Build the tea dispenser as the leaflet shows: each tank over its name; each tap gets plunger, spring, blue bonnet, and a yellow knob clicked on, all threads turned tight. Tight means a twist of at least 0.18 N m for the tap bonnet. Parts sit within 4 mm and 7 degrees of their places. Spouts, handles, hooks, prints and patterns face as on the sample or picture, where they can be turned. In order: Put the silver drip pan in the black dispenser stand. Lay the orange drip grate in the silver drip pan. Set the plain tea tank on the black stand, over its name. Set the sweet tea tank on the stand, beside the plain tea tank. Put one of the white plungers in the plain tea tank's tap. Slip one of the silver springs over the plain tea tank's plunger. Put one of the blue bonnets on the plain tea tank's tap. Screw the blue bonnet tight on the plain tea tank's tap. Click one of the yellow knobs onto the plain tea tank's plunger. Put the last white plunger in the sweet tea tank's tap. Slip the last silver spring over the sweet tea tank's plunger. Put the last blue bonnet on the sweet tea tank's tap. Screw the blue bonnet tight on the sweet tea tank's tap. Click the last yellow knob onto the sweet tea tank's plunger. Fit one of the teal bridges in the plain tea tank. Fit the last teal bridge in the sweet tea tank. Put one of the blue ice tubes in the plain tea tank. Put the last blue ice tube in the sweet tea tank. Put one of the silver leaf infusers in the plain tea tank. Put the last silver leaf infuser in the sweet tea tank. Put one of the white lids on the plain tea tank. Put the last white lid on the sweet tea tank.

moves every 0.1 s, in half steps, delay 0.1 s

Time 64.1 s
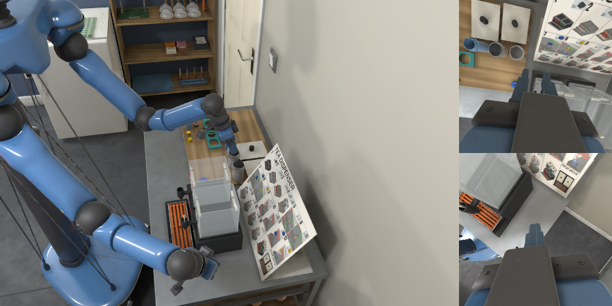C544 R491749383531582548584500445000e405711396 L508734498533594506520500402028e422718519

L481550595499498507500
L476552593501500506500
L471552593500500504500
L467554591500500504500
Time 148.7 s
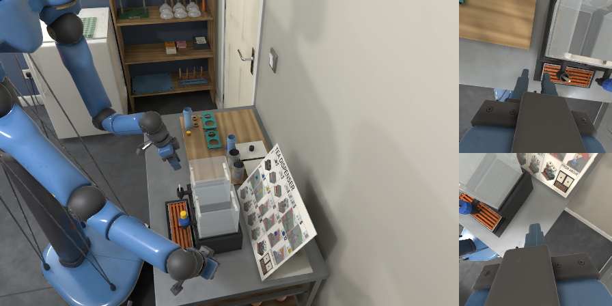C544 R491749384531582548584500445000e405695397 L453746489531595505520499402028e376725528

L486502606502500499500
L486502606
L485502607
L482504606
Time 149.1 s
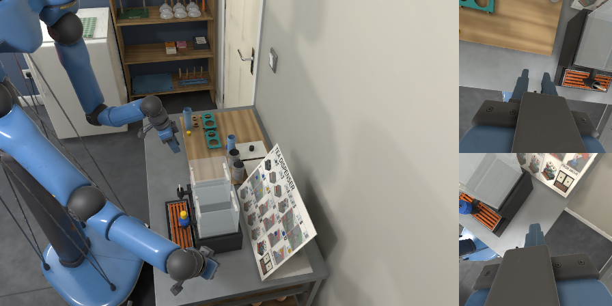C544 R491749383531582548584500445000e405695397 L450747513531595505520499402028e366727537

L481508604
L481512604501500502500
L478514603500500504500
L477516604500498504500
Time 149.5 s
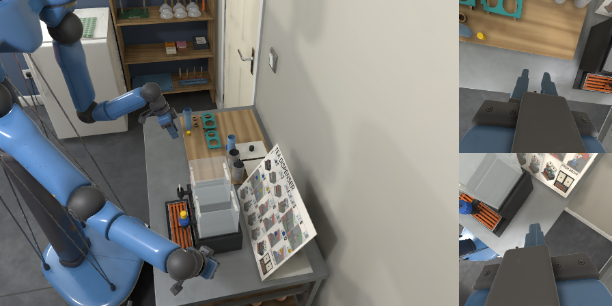C544 R491749384531582548584500445000e405695397 L446749536530595504520498402028e356727540

L476520602500498504500
L475524600501500506500
L472526599502500508500
L470528600499500507500
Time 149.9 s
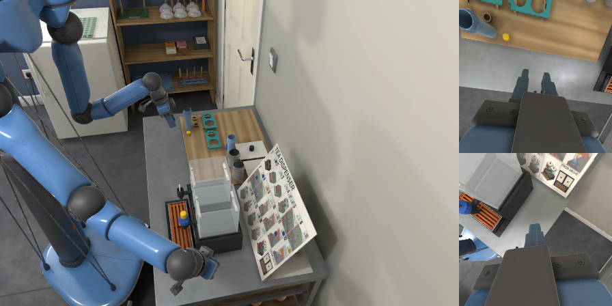C544 R491749384531582548584500445000e405695397 L440754559526597504520499402028e353727537

L475532600499500507500
L482536601501500506500
L492540598
L500544597
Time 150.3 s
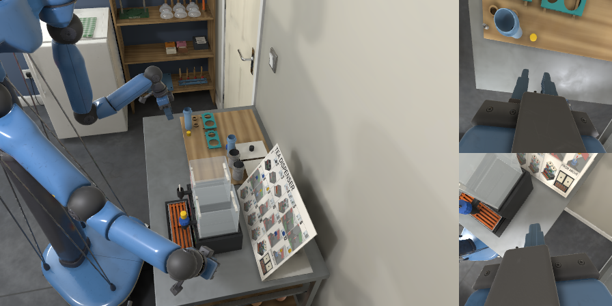C544 R491749384531582548584500445000e405695397 L435762581522598503520498402028e358727538

L509548597502498499500
L518552594503498496500
L529556588504500494500
L538558584504500491500
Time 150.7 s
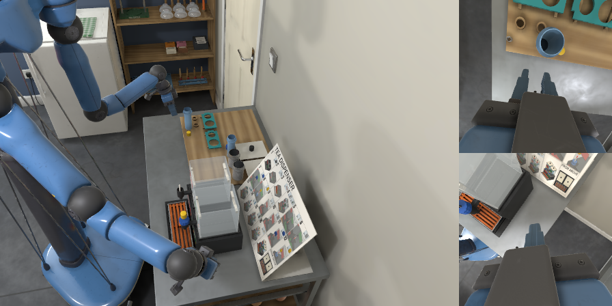C544 R491749384531582548584500445000e405695397 L439773601525597504520499402028e366727545

L545558580504498489500
L548558572504498489500
L542546557504500491500
L532532540504500494500
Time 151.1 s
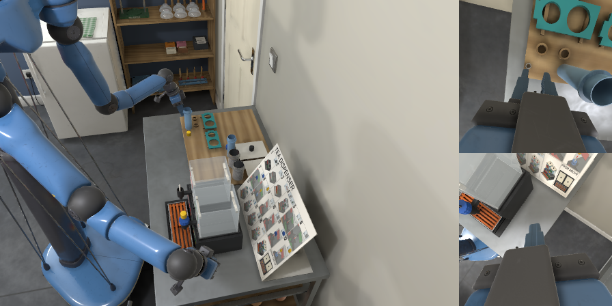C544 R491749384531582548584500445000e405695397 L448785616532595506521499402028e375724555

L517516520502500495500
hold
hold
hold
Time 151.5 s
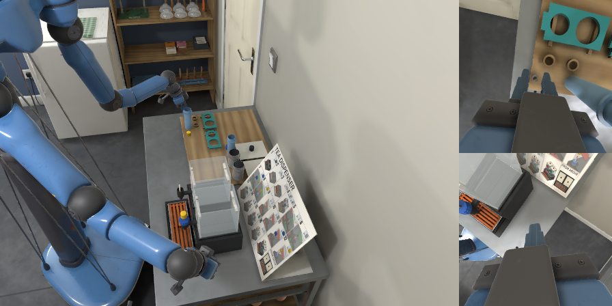C544 R491749384531582548584500445000e405695397 L450787619534594507521499402028e376724557

hold
hold
L502500499
L502502499
hold
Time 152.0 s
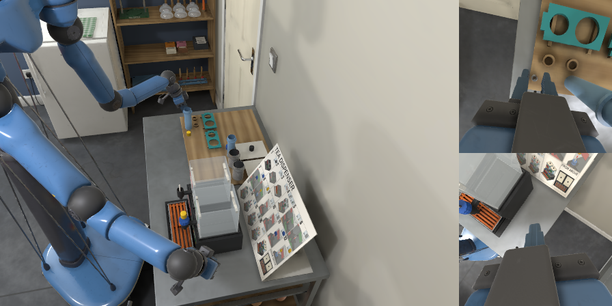C544 R491749384531582548584500445000e405695397 L450788619534594507521500402028e377724557

hold
hold
L498512501
L498522501
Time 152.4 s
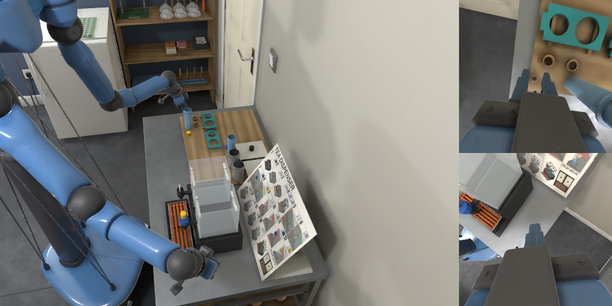C544 R491749384531582548584500445000e405695397 L450789619534594507521500402028e377724557

L500516500
L500506500
hold
hold
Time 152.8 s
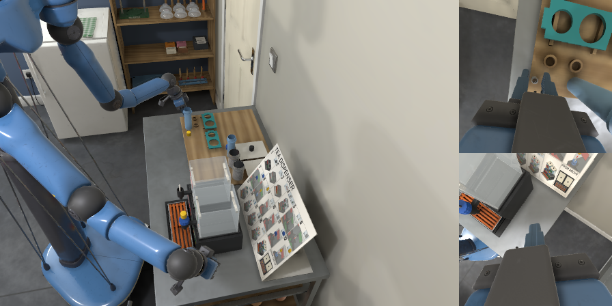C544 R491749384531582548584500445000e405695397 L450791619534594507521500402028e377724557

hold
hold
L498498501
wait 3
L500500500501500502482
hold
hold
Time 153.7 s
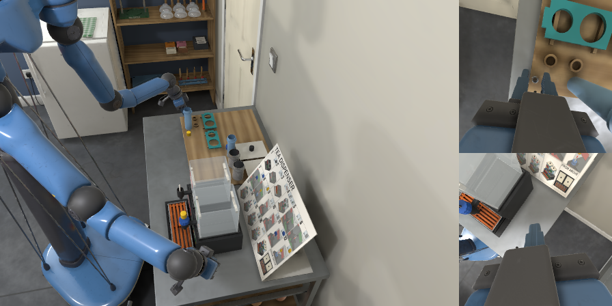C544 R491749384531582548584500445000e405695397 L450791619533594507521500402028e377724557

hold
hold
hold
L495486494
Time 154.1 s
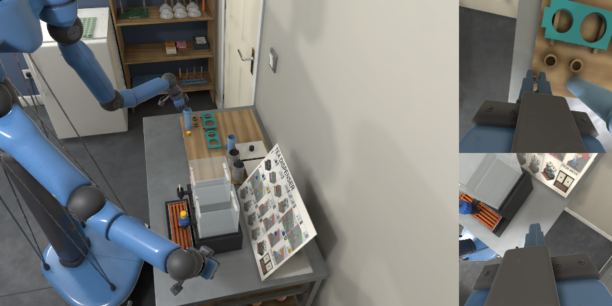C544 R491749384531582548584500445000e405695397 L450791619533594507521500402012e377724557

L486464485
L474442475
L467422465
L466414455
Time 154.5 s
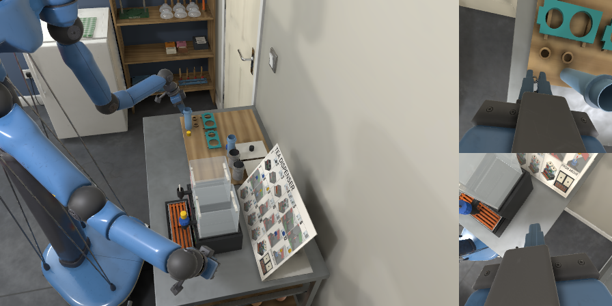C544 R491749384531582548584500445000e405695397 L445779614533594507521500402012e371726551

L469418444
L479428432
L488438419
L499452409
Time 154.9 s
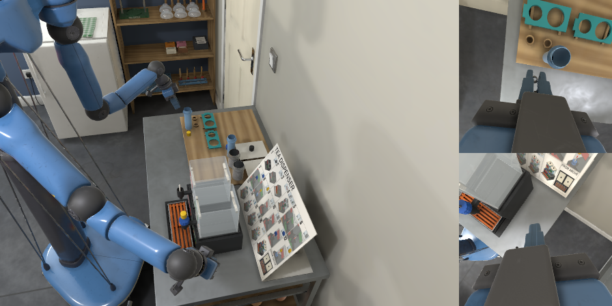C544 R491749384531582548584500445000e405695397 L440763599533594508521501402012e364727542

L508468402
L515480398499500498500
L517486397
L519490396
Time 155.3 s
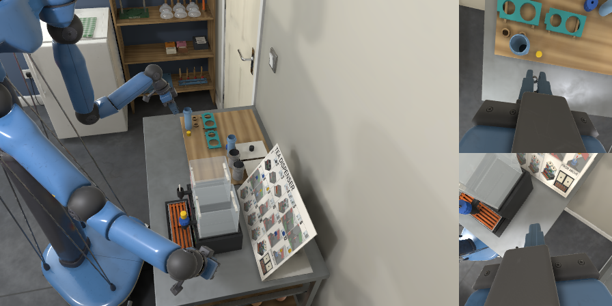C544 R491749383531582548584500445000e405695397 L443757577534594508521501402012e356727537

L519490396
L519490396
L516490395
L516490395
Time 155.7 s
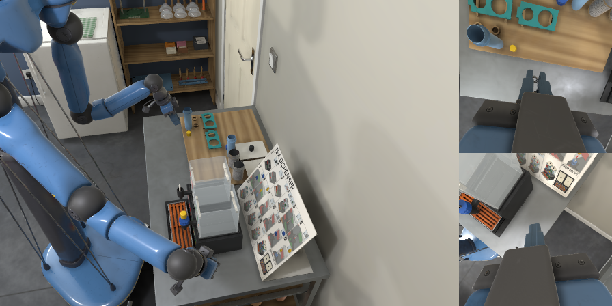C544 R491749384531582548584500445000e405695397 L446755554534594508521501402012e352726538

L516490395
L516488395497502499500
L515488393
L515488393
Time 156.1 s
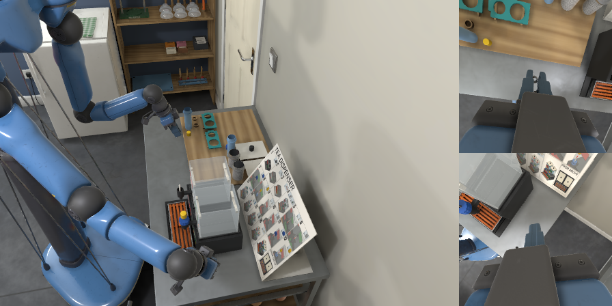C544 R491749384531582548584500445000e405695397 L450752531534594507521500402012e357727540

L516488395
L516488395
L515488393
L516488395
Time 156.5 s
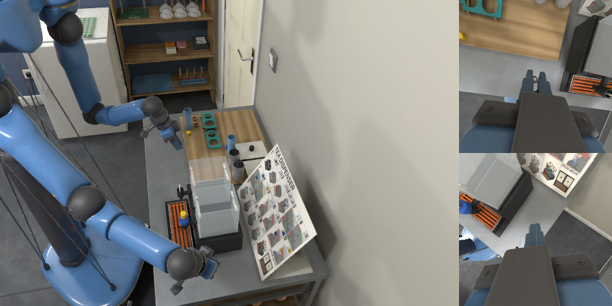C544 R491749384531582548584500445000e405695397 L453750508534594507521500402012e367727536

L516486395
L517486397
L515486398498502501500
L515486398
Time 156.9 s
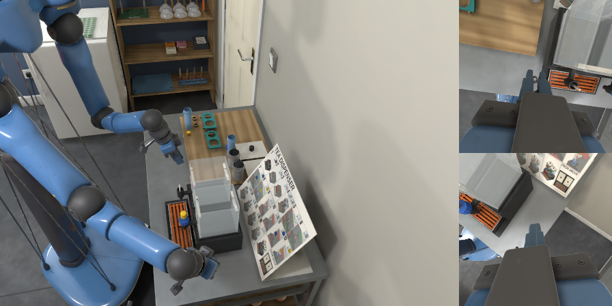C544 R491749384531582548584500445000e405695397 L457747485534594507520500402012e379724525

L515486398
L514486412
L511488434
L507494461
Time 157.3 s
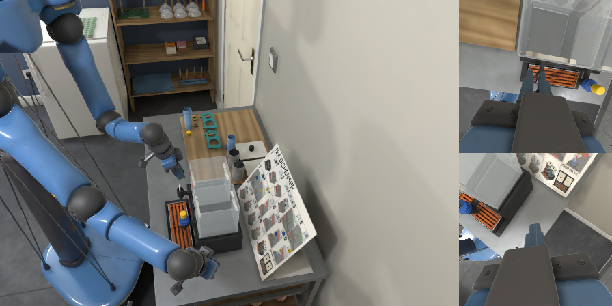C544 R491749383531582548584500445000e405695397 L460744466534594507520500402012e387719514

L502496486
L500498500
hold
hold
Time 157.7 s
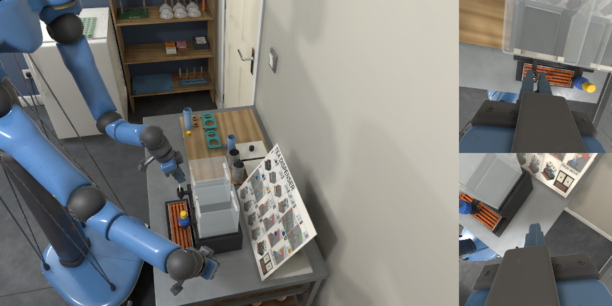C544 R491749384531582548584500445000e405695397 L460744464534594506520500402012e388718512

hold
L496508497
L494514496
L495516498
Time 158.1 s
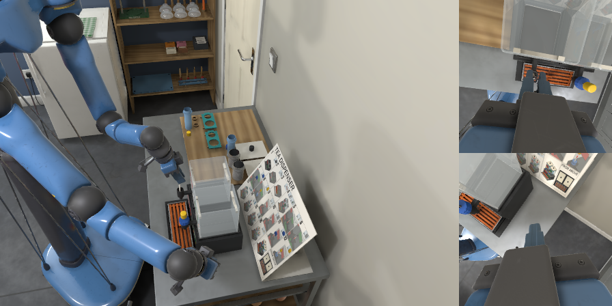C544 R491749383531582548584500445000e405695397 L460746463534594506520500402012e387719513

L496514502
L498514501
L500518500
L500530500
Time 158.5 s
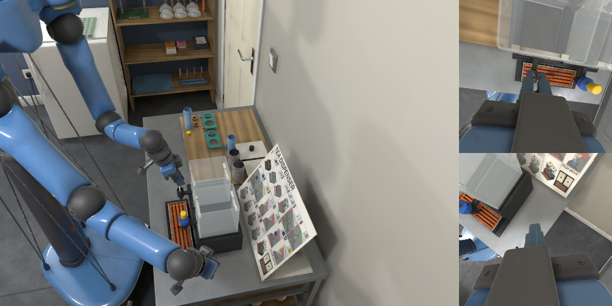C544 R491749384531582548584500445000e405695397 L459749463534594506520500402012e386719514

L500538500
L498532501
L498522501
L500512500
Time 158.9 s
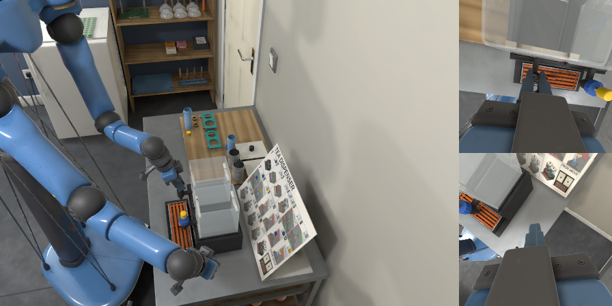C544 R491749384531582548584500445000e405695397 L459756463534594506520500402012e385720515

hold
hold
L498498501500500500510
hold
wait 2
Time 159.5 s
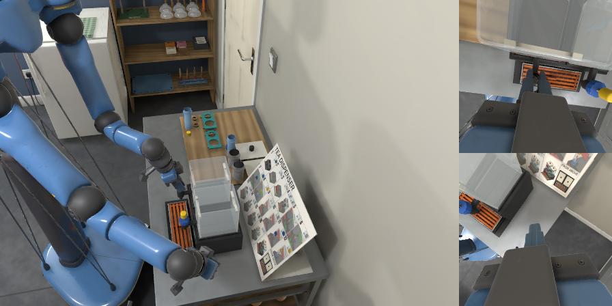C544 R491749384531582548584500445000e405695397 L459757463534594506520500402013e385720515

hold
hold
L502496499
L507474501
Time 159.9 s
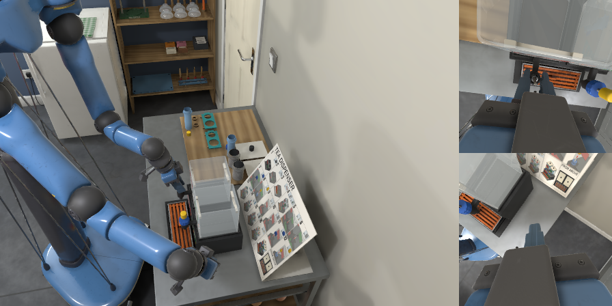C544 R491749384531582548584500445000e405695397 L459756463534594506520500402022e385720515

L511450504
L510440511499500498500
L507446523500502496524
L495478547502506490500
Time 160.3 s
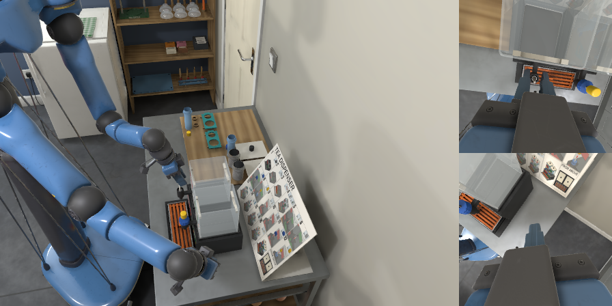C544 R491749383531582548584500445000e405695397 L462745466535593506519499402022e387719514

L482510570502512486500
L480530584501516484500
L488536591502518486500
L505536594502522490500
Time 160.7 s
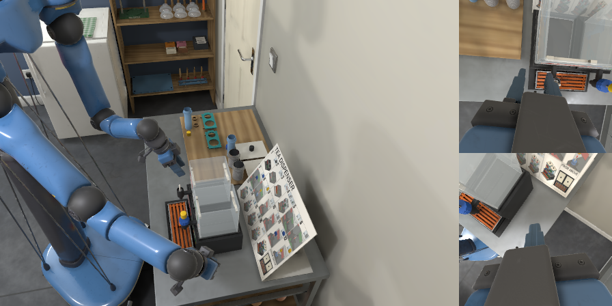C544 R491749384531582548584500445000e405695397 L458750484546589502507498400046e373725529

L520534593499528494500
L532530589501530497500
L540528587502530499500
L544530587500530500500
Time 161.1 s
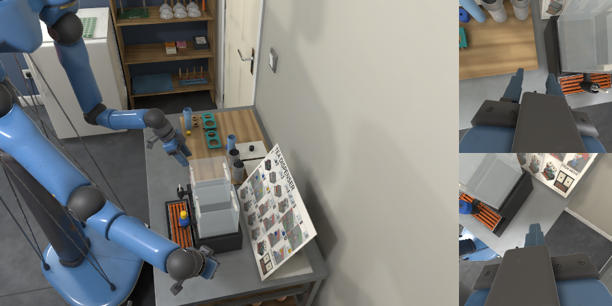C544 R491749384531582548584500445000e405695397 L465757504547588491485498401046e366727537

L544530587500530500500
L545530585502528499500
L549534583502526499500
L551536579502524499500
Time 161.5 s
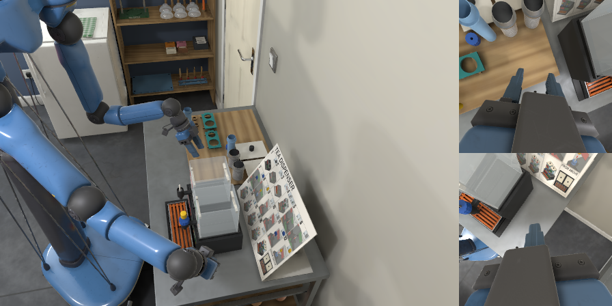C544 R491749384531582548584500445000e405695397 L475764523544588481464498407046e371726539

L555538577502522499500
L558540574501520497500
L560542573501516497500
L560544570502514499500
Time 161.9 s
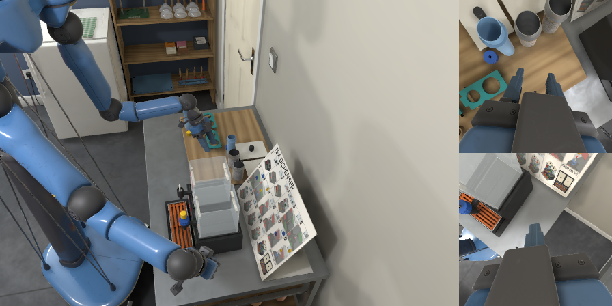C544 R491749383531582548584500445000e405695397 L488773540542587474450499413046e384724543

L561544568502514499500
L561544568501514497500
L559544564501514497500
L549534552501512497500
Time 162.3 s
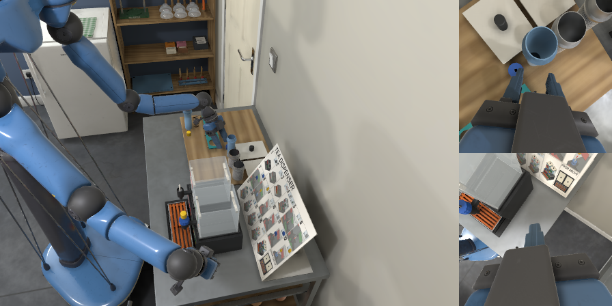C544 R491749384531582548584500445000e405695397 L502784555540587470441499420046e403715551

L533522535502508499500
L515510517
hold
L497500499
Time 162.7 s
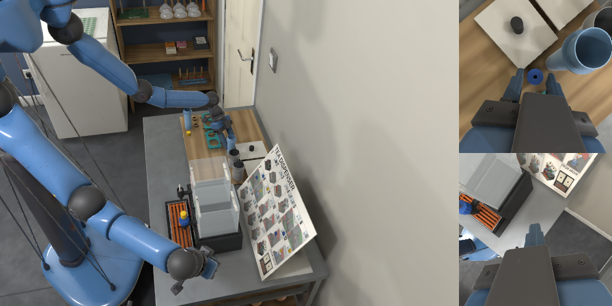C544 R491749384531582548584500445000e405695397 L506787560539587469438500422046e411710555

hold
hold
L500510500
L500522500
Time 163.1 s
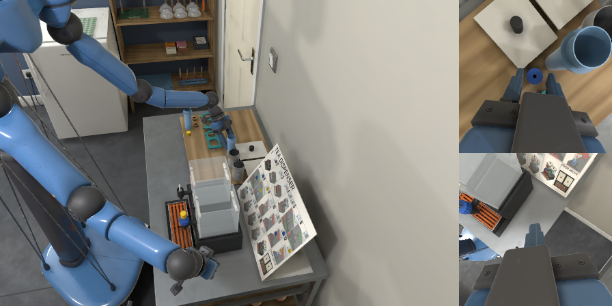C544 R491749384531582548584500445000e405695397 L506788559539587469438500422046e411710555

L501524497
L499520498
hold
L500502500
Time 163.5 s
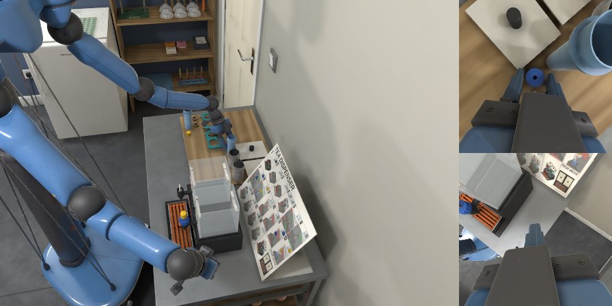C544 R491749384531582548584500445000e405695397 L506792559539587469438500422046e414708556

hold
hold
L500498500500500500483
hold
hold
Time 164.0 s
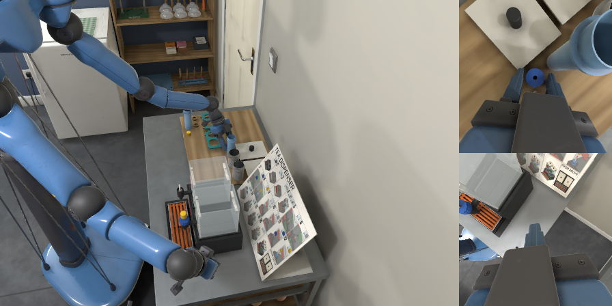C544 R491749384531582548584500445000e405695397 L506792559539587469438500422044e414708556

hold
hold
hold
L497496499
L487478491
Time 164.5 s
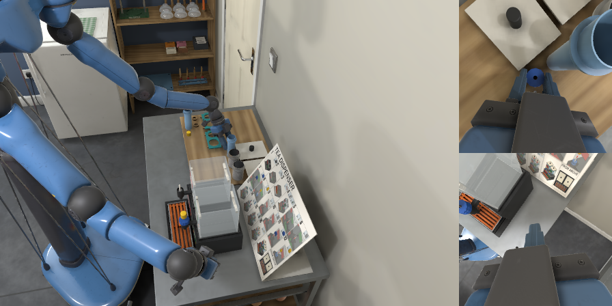C544 R491749384531582548584500445000e405695397 L506792559539587469438500422034e413708556

L472458481
L456442471
L447432462499498498500
L442440448497490499500
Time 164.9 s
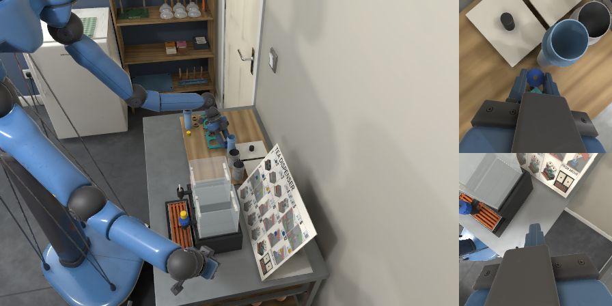C544 R491749384531582548584500445000e405695397 L499782554539587470438501421034e398718550

L441452436498480501500
L439460428498472501500
L440464425500468500500
L441462424500464500500
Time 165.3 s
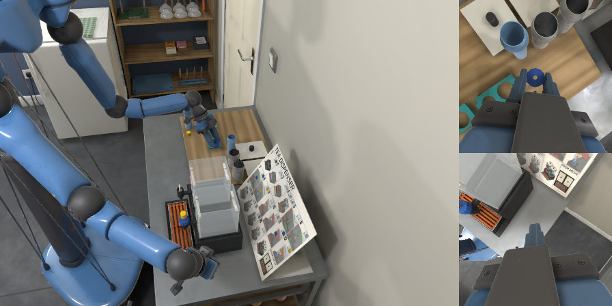C544 R491749384531582548584500445000e405695397 L486771540544587476452500412034e379725542

L441460424498464501500
L440460425498466501500
L440460427499466503500
L441460429499464503500
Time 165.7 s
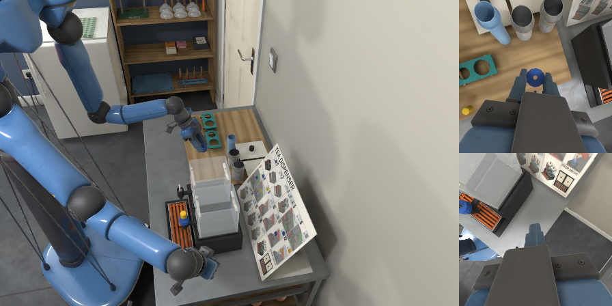C544 R491749384531582548584500445000e405695397 L473762524549587489478500402034e365727539

L440460427498464501500
L445462423500464500500
L452464419501464502500
L463466413499464503500
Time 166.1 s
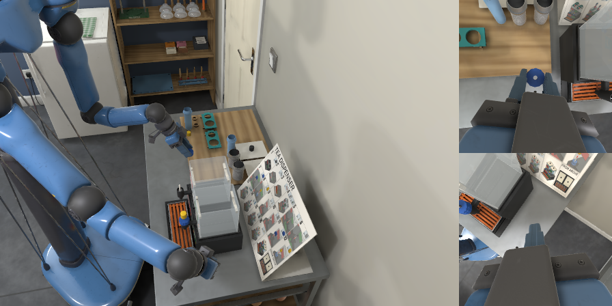C544 R491749384531582548584500445000e405695397 L460754507550587503506501400034e364727538

L473470408498464501500
L484476403500464500500
L497480401500466500500
L510484401498470501500
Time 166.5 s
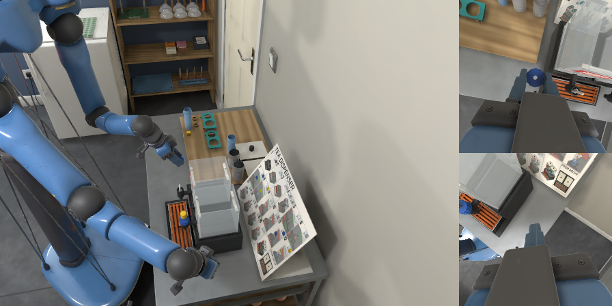C544 R491749384531582548584500445000e405695397 L455747486547587517533500406034e375725525

L520490402498472501500
L520494420500478500500
L518496444500484500500
L511498470
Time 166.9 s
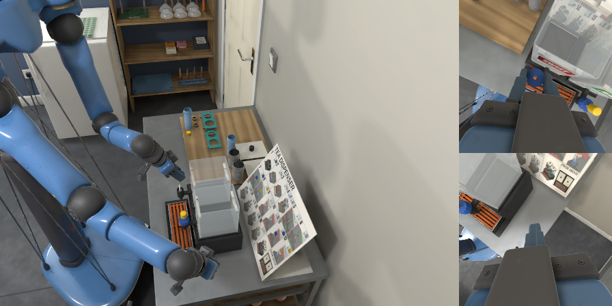C544 R491749383531582548584500445000e405695397 L459746467543587526551501414034e386718509

hold
hold
hold
hold
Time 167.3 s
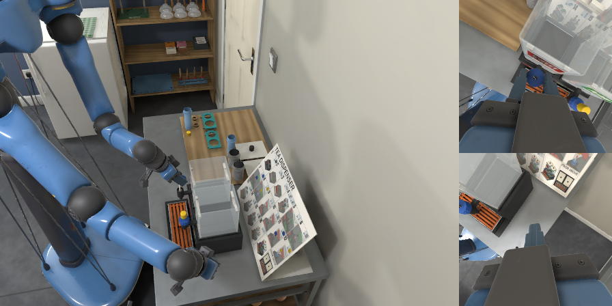C544 R491749384531582548584500445000e405695397 L460745465542587526552500415034e386717508

hold
L493504495500498500500
L486510489
L489518492
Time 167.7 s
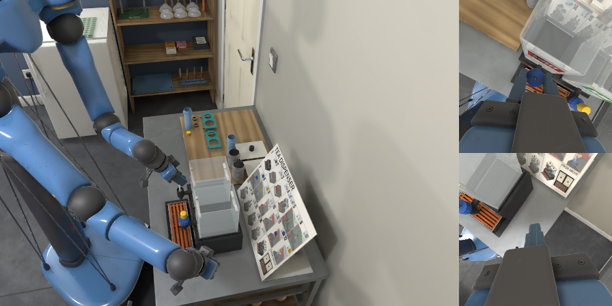C544 R491749383531582548584500445000e405695397 L459746464542587527553500415034e386717508

L495522498
L498524501
L500520500
L500510500
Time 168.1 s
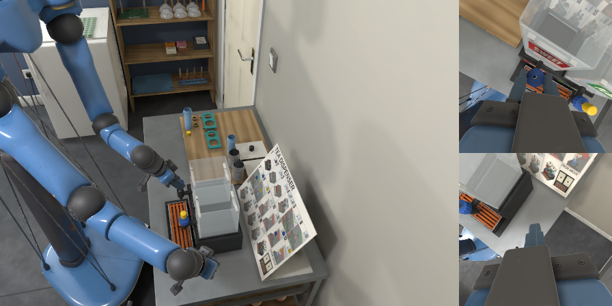C544 R491749384531582548584500445000e405695397 L458751463542587527553500415034e385718509

hold
hold
L500500500
L500502500
L500508500
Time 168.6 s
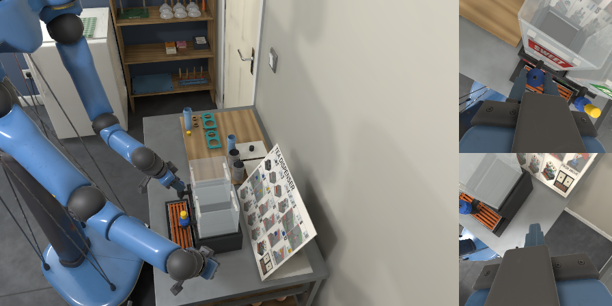C544 R491749384531582548584500445000e405695397 L458752463542587527553500415034e385718509

L500516500
L500518500
L500514500
L498510501
